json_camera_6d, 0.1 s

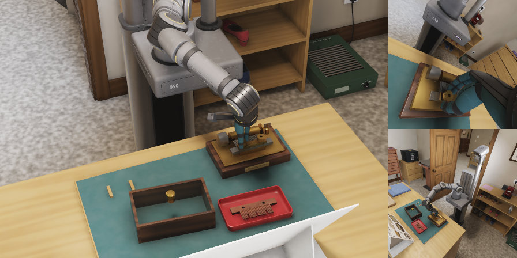R 129 32 1699, 1 84 54, 22 -53 82, 26, tips 12 20 105, 20 58 105, 6 59 106. Base. Camera 1221, -3 -76 -65
{"arm": {"position": [0.129, 0.032, 1.699], "rotation": [-0.975, -0.113, 0.192, 0.222, -0.529, 0.819], "gripper": 0.026, "thumb": [0.012, 0.020, 0.105], "index": [0.020, 0.058, 0.105], "middle": [0.006, 0.059, 0.106]}, "base": [0.000, 0.000, 0.000]}

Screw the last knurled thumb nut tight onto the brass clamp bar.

{"arm": {"position": [0.128, 0.031, 1.701], "rotation": [-0.983, 0.142, -0.119, -0.178, -0.539, 0.823], "gripper": 0.017, "thumb": [0.012, 0.025, 0.105], "index": [0.020, 0.054, 0.105], "middle": [0.006, 0.054, 0.106]}, "base": [0.000, 0.000, 0.000]}
